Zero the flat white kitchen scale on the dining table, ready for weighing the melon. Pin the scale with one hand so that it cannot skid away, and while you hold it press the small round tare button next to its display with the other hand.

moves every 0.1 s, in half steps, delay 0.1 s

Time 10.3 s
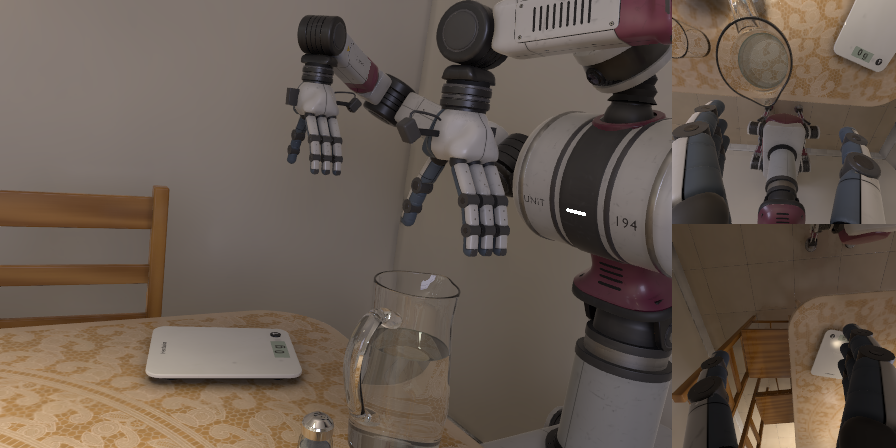C511 R489525525500600500548500412126t500425645i523574647m500574647r477574647e530490589 L538532427501600500451500587126t500576645i523426647m500426647r477426647e599467377

hold
Lt500492504i500504502m500504502r500504502
Lt500468510i500519507m500519507r500519507
Lt500434509i500542510m500542510r500542510
Lt500408493i500554508m500554508r500554508
Lt500407476i500549503m500549503r500549503
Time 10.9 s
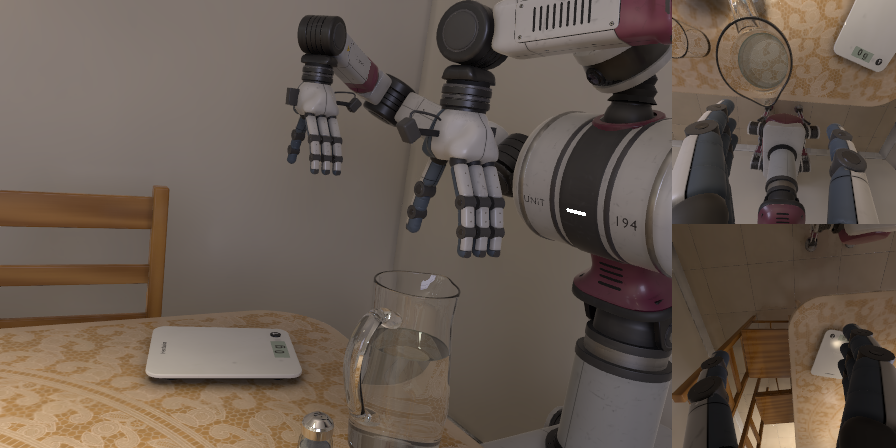C511 R489525525500600500548500412126t500425645i523574647m500574647r477574647e530490589 L538532427501600500451500587093t500553653i523442653m500442653r477442653e599467377

hold
Lt500468483i500510499m500510499r500510499
Lt500488493i500504498m500514497r500504498
Lt500495496i500505492m500525490r500505492
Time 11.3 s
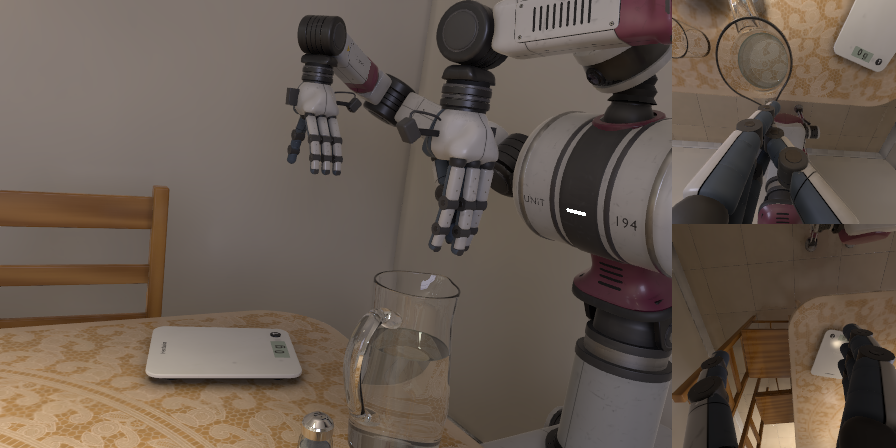C511 R489525525500600500548500412126t500425645i523574647m500574647r477574647e530490589 L538532427500600500451500587000t500480643i523487656m500469658r477487656e599467377

Lt500509500i500510474m500523473r500510474
Lt500514499i500502459m500518457r500502459
Lt500518500i500495464m500514459r500495464
Lt500517503i500490477m500516465r500490477
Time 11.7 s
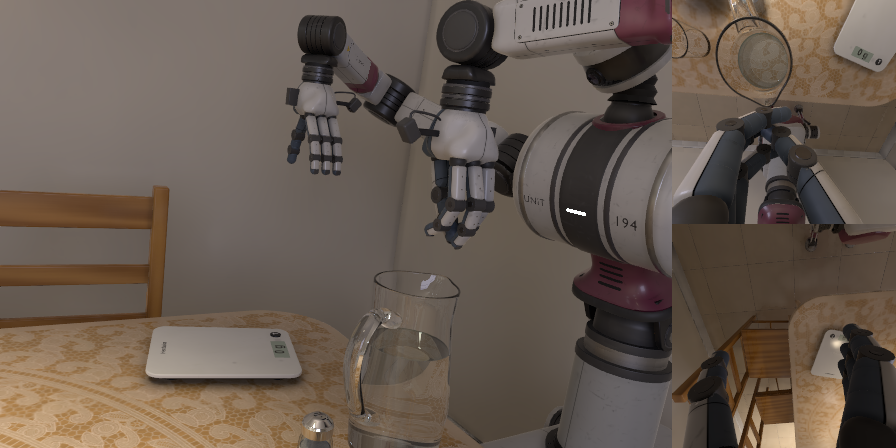C511 R489525525500600500548500412126t500425645i523574647m500574647r477574647e530490589 L538532427501600500451500587000t500482641i523500633m500472645r477500633e599467377

Lt500509500m500505482
Lt500507500i500496496m500499494r500496496
Rt500501500i500499500m500499500r500499500 Lt500504500m500499497
R493508489498496500500t500509500i500491500m500491500r500491500 L493500513500504502500t500502501m500501498
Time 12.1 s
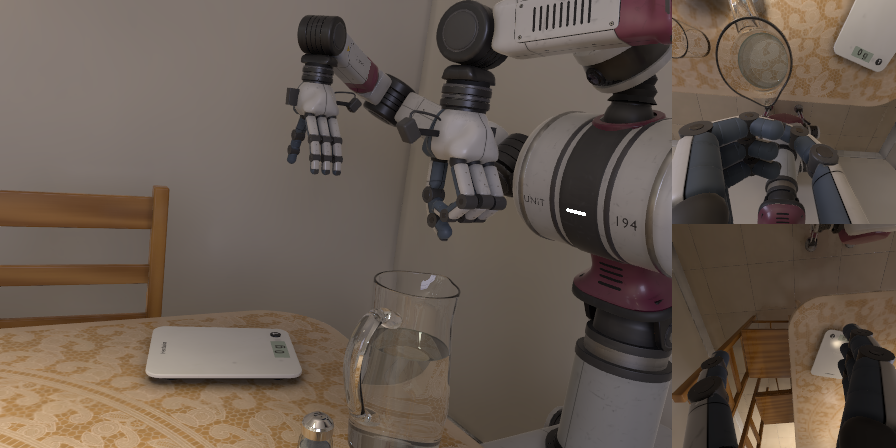C511 R489525525500600500548500412126t500425645i523574647m500574647r477574647e530490589 L538532427501600500451500587000t500499643i523490610m500487611r477490610e599467377

R483518471496488500500t500512500i500488500m500488500r500488500 L483500532501508506500
R469532451494480503500t500511500i500489500m500489500r500489500 L469506551501514512500
R459544431490474503500t500509499i500490499m500490499r500490499 L456516564499518516500
R455552422488468503500t500507499i500489499m500489499r500489499 L446528571500522518500t500499501
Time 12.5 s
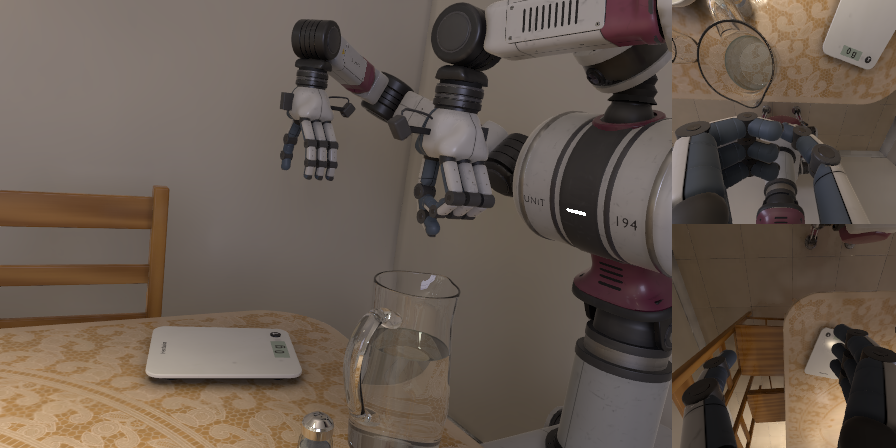C511 R485529519499600497555498416109t500435646i523562647m500562647r477562647e528489585 L534532433496600500456498590000t500501644i523489609m500488609r477489609e596467380

R453554422488468503500t500506500i500489500m500489500r500489500 L442538572502522520500m500501499
R453556422488468505500t500506500i500488500m500488500r500488500 L444548565502522520500
R455556422488468505500t500507500i500488500m500488500r500488500 L445554557502522520500
R455560424488468505500t500508500i500495500m500495500r500495500 L445560553502522520500
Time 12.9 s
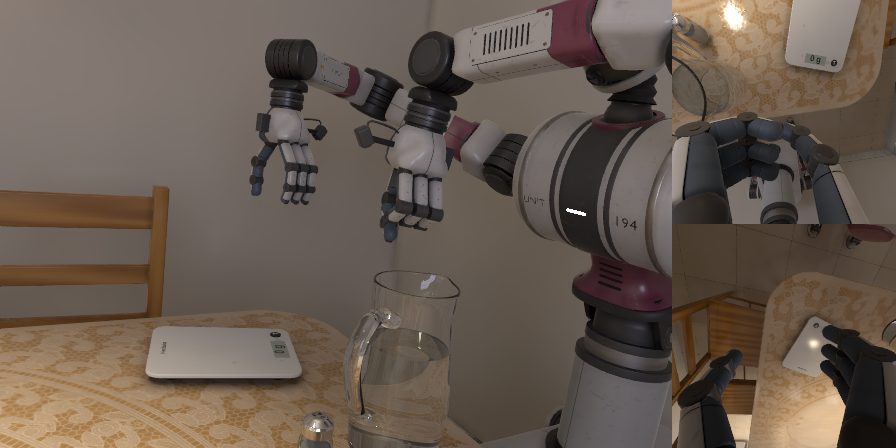C511 R476540503499599490572494431090t500442645i523550647m500550647r477550647e520488574 L522540447484599502471493596000t500501645i523489609m500488608r477489609e586471389

R455562424486468505500t500509500i500495500m500495500r500495500 L445564551502522520500
R457564426486466505500t500510500 L446568547500522522500
R459566427488466505500t500500499i500499500m500499500r500499500 L448570543500522522500
R459570429488468505500t500509500i500493500m500493500r500493500 L449574539502524520500
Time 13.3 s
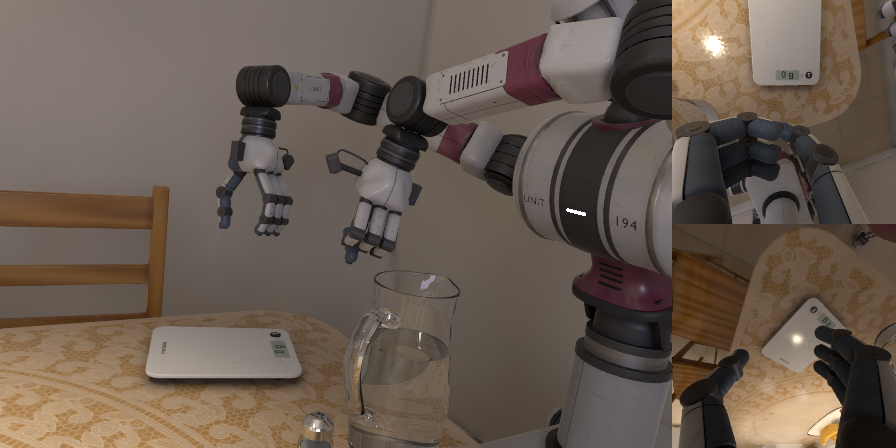C511 R466553487500598482587491451074t500450645i523542647m500542647r477542647e513492562 L511553458471595506488490599000t500500645i523489609m500489608r477489609e578478396

R459574431488468503500t500502500i500499500m500499500r500499500 L449576537502524520500
R462574437488470503500t500505500 L453576534502522520500
R465572443488470505500t500503500i500500499m500500499r500500499 L457572530502520518500
R471562452488476505500i500501500m500501500r500501500 L466564523499516516500
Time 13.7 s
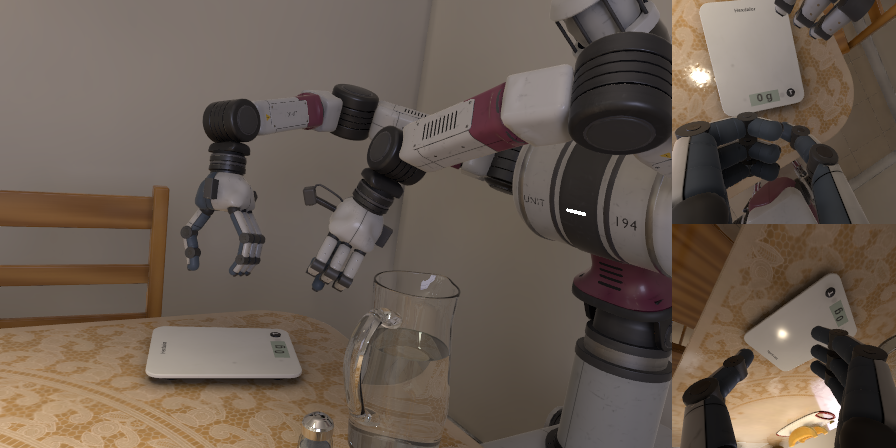C511 R458568473503597475596490473067t500455645i523540647m500540647r477540647e507501547 L500569467460591513506489599000t500500645i523489609m500489608r477489609e571489402

R479550466492482503500i500501500m500501500r500501500 L473550517499512514500
R488530479494488503500 L485530509501508508500
L494514503
R500502498
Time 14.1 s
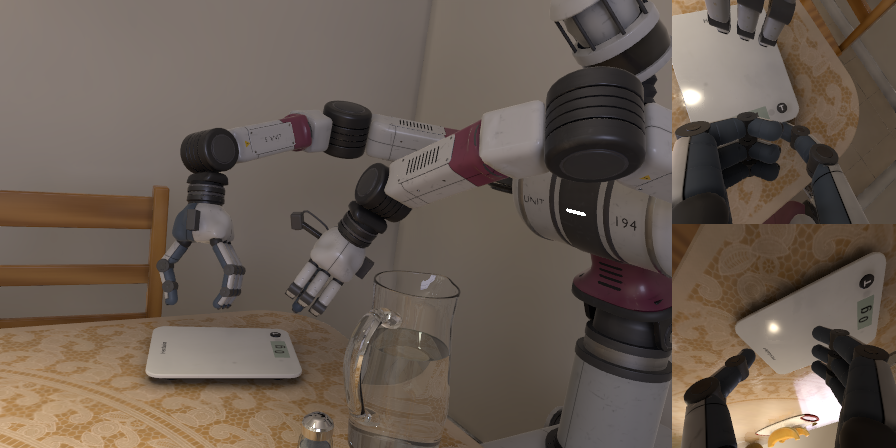C511 R453579465506595470599491488066t500457645i523540646m500540646r477540646e505509538 L494579471454587517517490598000t500500645i523489609m500489608r477489609e568497405

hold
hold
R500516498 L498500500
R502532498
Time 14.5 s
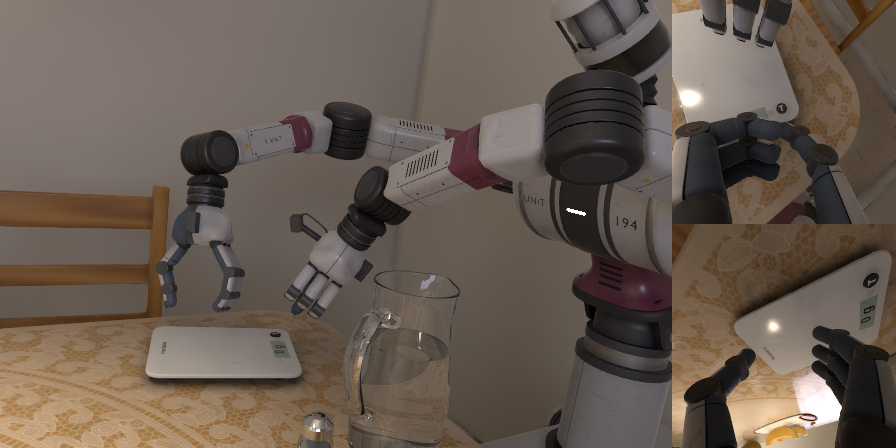C511 R453579465505595470599491488066t500457645i523541646m500541646r477541646e505509538 L494580471453587517517490598000t500500645i523489609m500489608r477489609e568497405

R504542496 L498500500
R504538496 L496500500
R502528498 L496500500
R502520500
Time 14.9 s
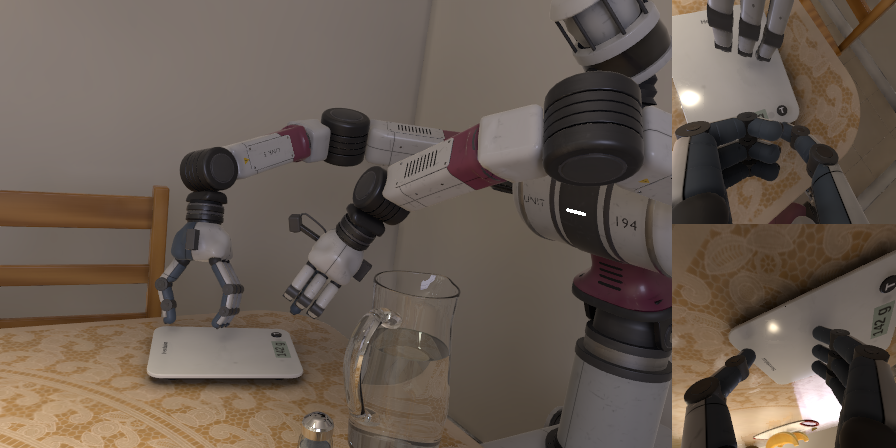C511 R454586464505595470599491488066t500457645i523541646m500541646r477541646e505513537 L493580471453587517517490598000t500500645i523489609m500489608r477489609e568497405

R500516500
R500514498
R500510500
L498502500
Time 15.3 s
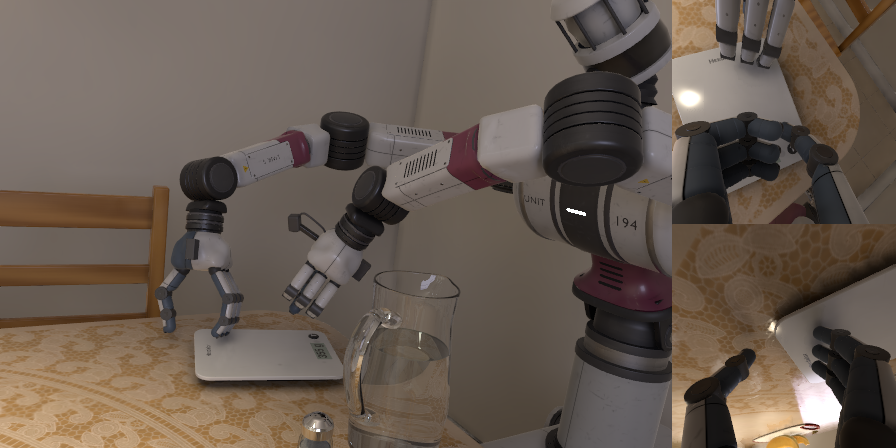C511 R454589464505595470599491488066t500457645i523541646m500541646r477541646e505514536 L493580471453587517517490598000t500500645i523489609m500489608r477489609e568497405

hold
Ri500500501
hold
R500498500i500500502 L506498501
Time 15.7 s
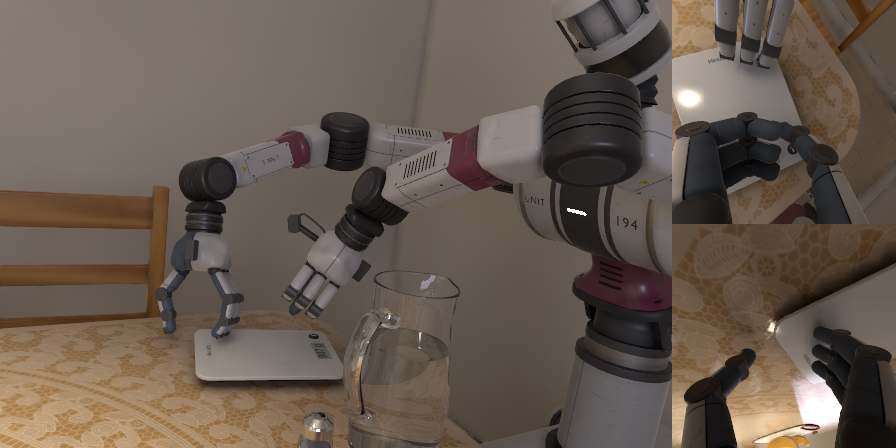C511 R454589464506595470599490488066t500457645i523542646m500541646r477541646e505515536 L493580471453587517517490598000t500500645i523489609m500489608r477489609e568498406

R502482500 L516498503
R514462503500500502500i500498501 L531496505e508474497
R531444507i500499500 L545494508
R547450512i500499499 L551496509
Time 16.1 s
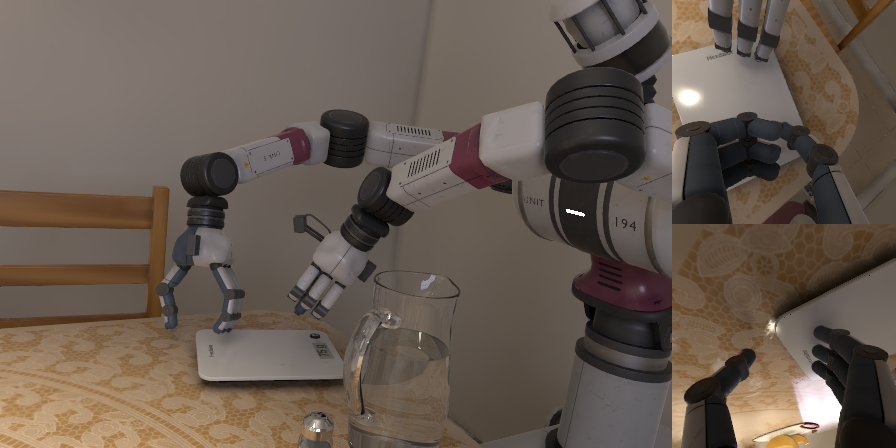C511 R455586464505595470599491488066t500457645i523542647m500541646r477541646e505512538 L496580472453587518517489598000t500500645i523489609m500489608r477489609e568495405

R557472513 L547500510
R555500511 L539504506
R545524506 L531504505
R530540501 L520504504
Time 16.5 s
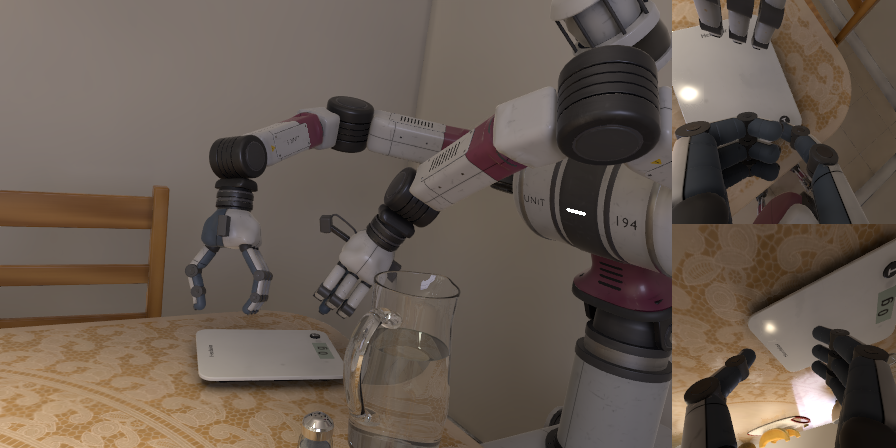C511 R467580466505595470599491488066t500457645i523541647m500541646r477541646e507506549 L507579474453586517517490598000t500500645i523489609m500489608r477489609e570490404

R512540499
R502532500 L502502502
R500522498
R500516498 L500500500
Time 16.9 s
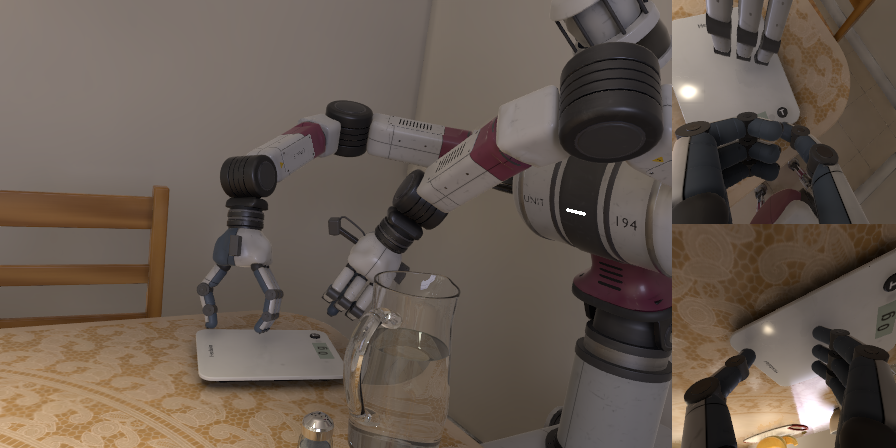C511 R470587466505595470599491488066t500457645i523541647m500541646r477541646e506508549 L509580474453587517517490598000t500500645i523489609m500489608r477489609e570490404

R500516500
R500512500
hold
R500512502
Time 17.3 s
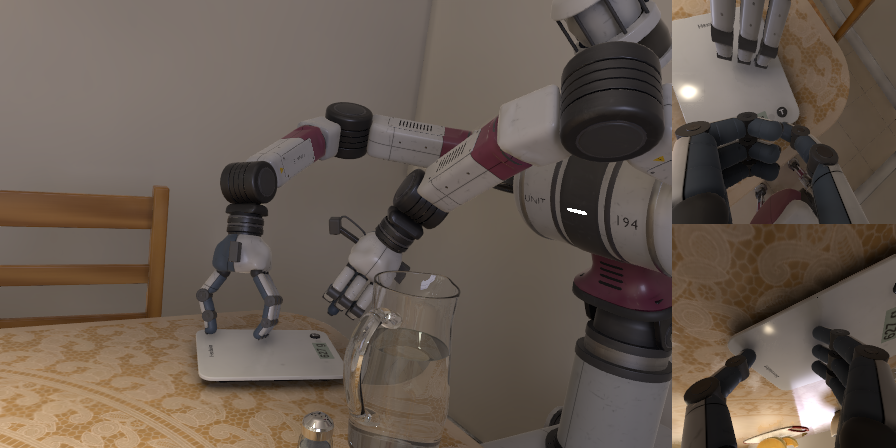C511 R470589466504595470599492488065t500458645i523541647m500541646r477541646e506509548 L509579474453587517517490598000t500500645i523489609m500489608r477489609e570490404

hold
Rt500499500
L496502500
L486514503
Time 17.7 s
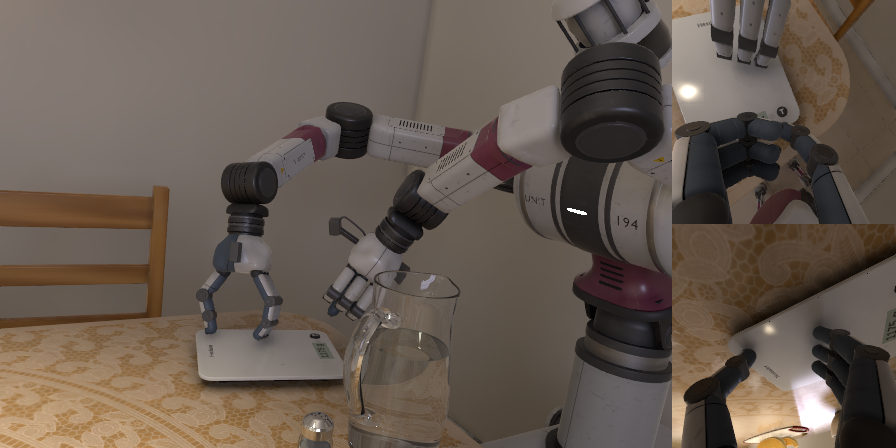C511 R470589466504595470599492488065t500458645i523541646m500541646r477541646e506509548 L509580474453587517517490598000t500500645i523489609m500489608r477489609e570490404

L477528508
L473534511
L475532508
Ri500501501 L482528504
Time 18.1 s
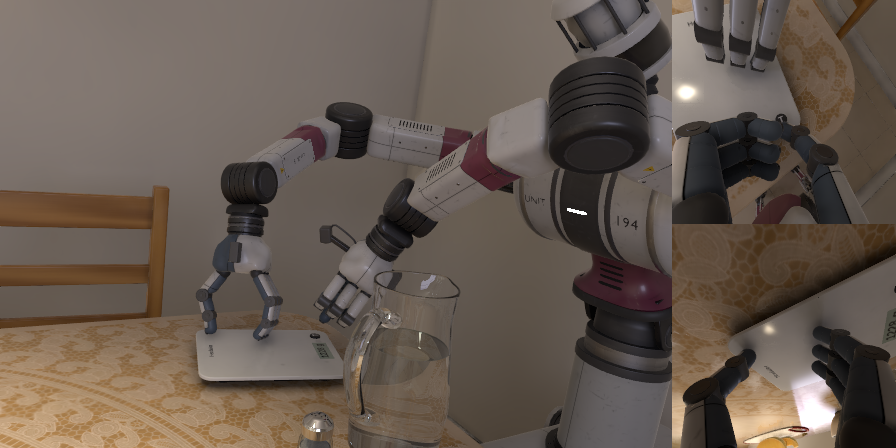C511 R470589466504595470599492488065t500458645i523541646m500541646r477541646e506509548 L505584476453587517517490598000t500500645i523489609m500489608r477489609e568495407

L488522503
L494520503
Rt500498501 L498520500
L500514498
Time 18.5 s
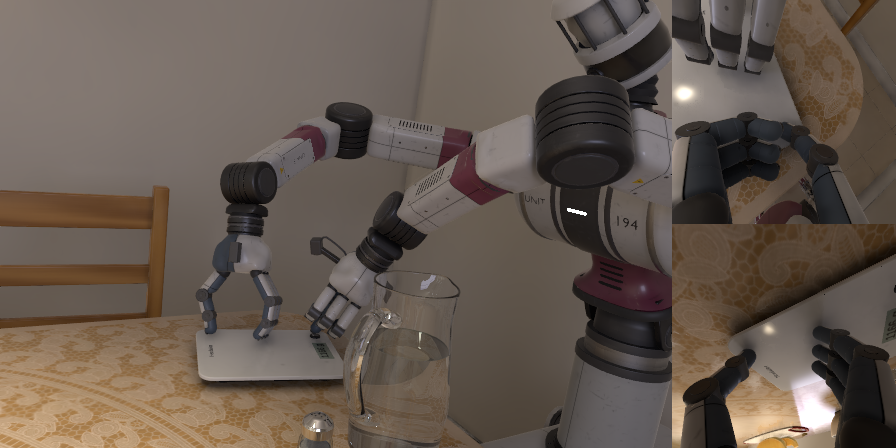C511 R470589466504595470599492488065t500458645i523541647m500541646r477541646e506509548 L503590477453587518517490598000t500500645i523489609m500489608r477489609e567499409

hold
hold
Rt500490500i500511500m500509500r500509500 L502494496
R500508502t500479499i500522499m500517500r500517500 L507476493t500501501
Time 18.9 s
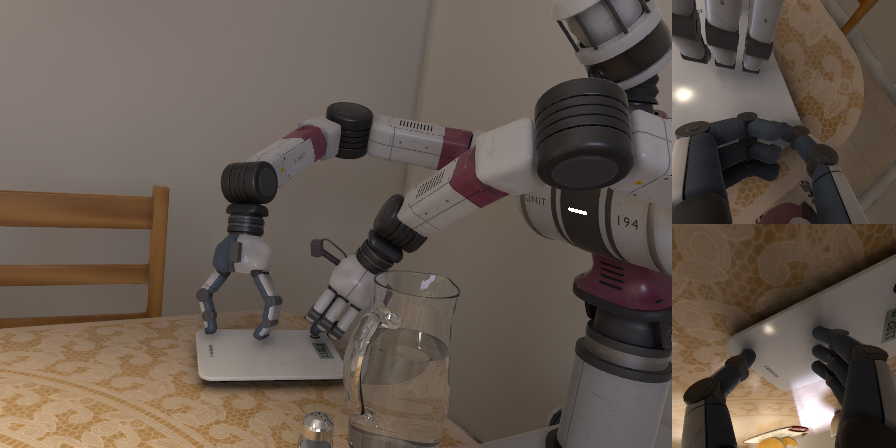C511 R470589466504595470599492488065t500457645i523540647m500541646r477541646e506509548 L503590477453586518517489598000t500499644i523489609m500489608r477489609e567499409

R502492504t500466497i500533497m500521500r500521500 L511454493
R501472506t500457494i500526499m500522501r500522501e503494512 L515440493
R503446508t500475497i500512501 L523432492
R507432511t500492500i500505501m500510500r500510500 L533430491
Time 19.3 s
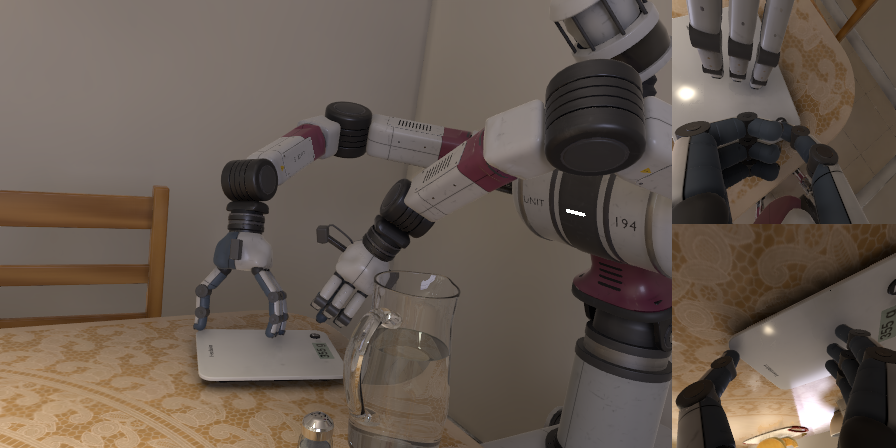C511 R470587466505595470599491488113t500431644i523569646m500562647r477562647e506509549 L505582475453587517517490598000t500500645i523489609m500489608r477489609e569493406

R508430517t500503502m500506499r500506499 L537434489
R508432521t500505502 L535442489
R510434523 L531454489
R510438521 L525462490
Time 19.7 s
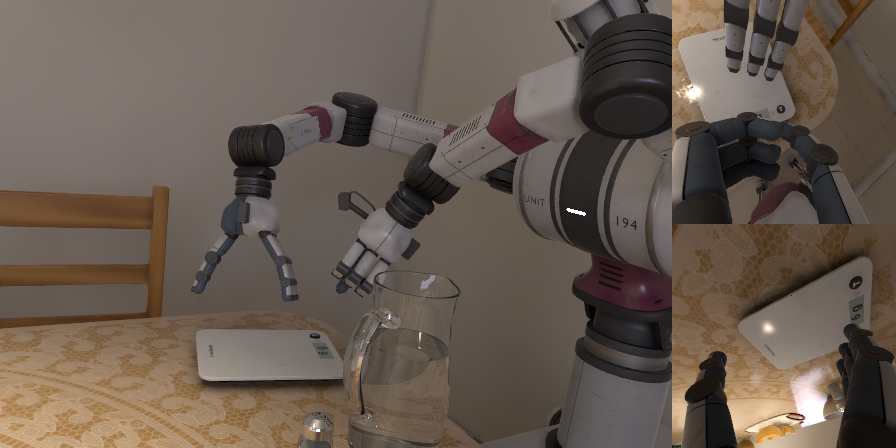C511 R471572470505595470599491488126t500423644i523574647m500573647r477573647e509502555 L512568473453586517517490598000t500500645i523489609m500489608r477489609e574482401

R508450519 L519476492
R505466516 L512486495
R503484508
R502496502
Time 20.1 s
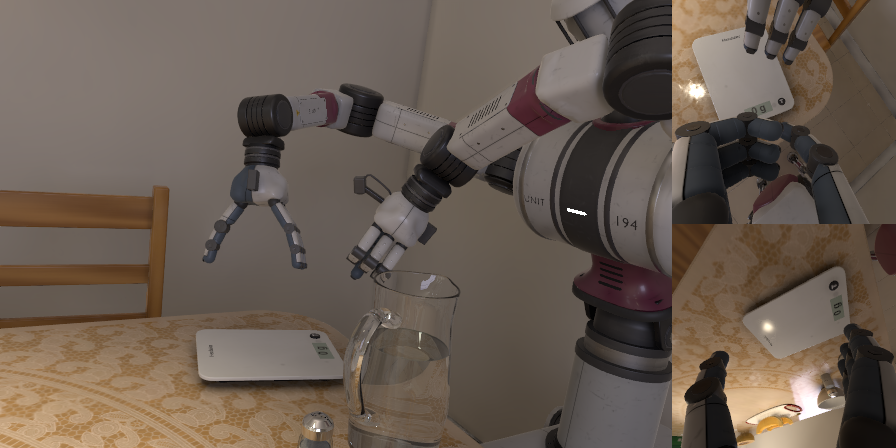C511 R473561474505595470599491488126t500425645i523575647m500573647r477573647e511498560 L516562471453587517517490598000t500500645i523489609m500489608r477489609e578477398

L500502500500500500500
hold
hold
hold
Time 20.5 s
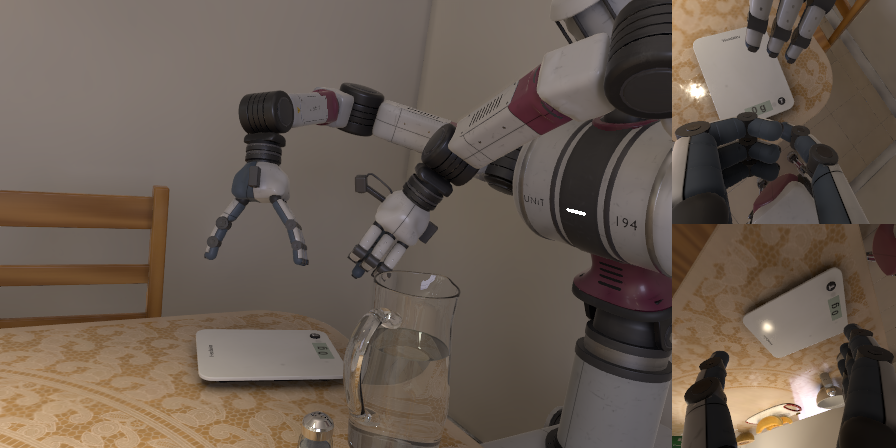C511 R474560474505595470599491488126t500425645i523575647m500573647r477573647e511498560 L517561472453586517517490598000t500500645i523489609m500489608r477489609e578477398

hold
hold
hold
hold
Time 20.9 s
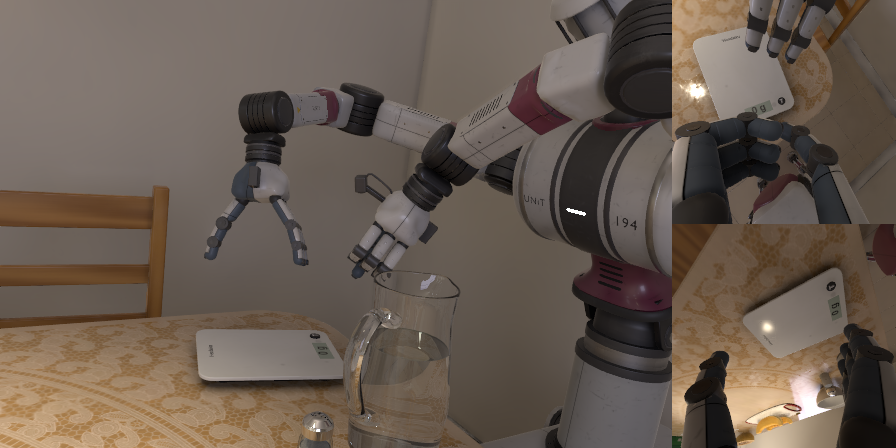C511 R474560474505595470599491488126t500425645i523575647m500573647r477573647e511498560 L517561471453587517517490598000t500500645i523489609m500489608r477489609e578477398

hold
hold
hold
hold
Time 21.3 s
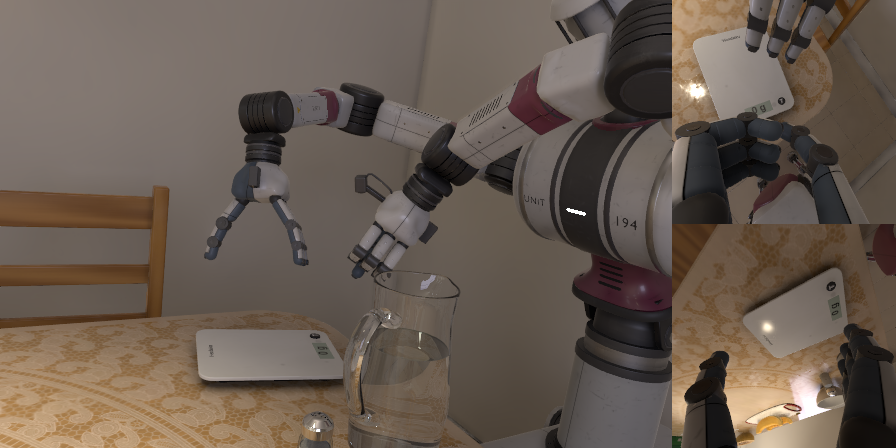C511 R474560474505595470599491488126t500425645i523575647m500573647r477573647e511498560 L517561471453587517517490598000t500500645i523489609m500489608r477489609e578477398

done
